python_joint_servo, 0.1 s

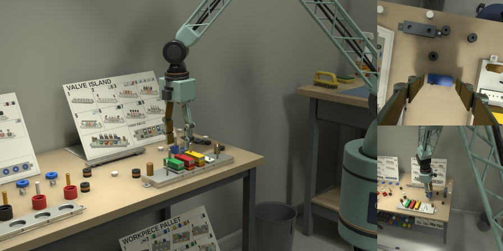R joints 85 35 104 0 41 130, 98 -746 52, 0 0 -100, 57 82 0, 92. Torso joints 21. Base. Camera 1758 -305 621, -93 -23 -28, -23 97 -2
arm.servo_j([1.478, 0.609, 1.817, -0.005, 0.720, 2.268])
arm.gripper.move(0.092)
torso.move(0.021)
base.move(0.000, 0.000, 0.000)

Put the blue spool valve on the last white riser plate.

arm.servo_j([1.478, 0.622, 1.831, -0.005, 0.690, 2.268])
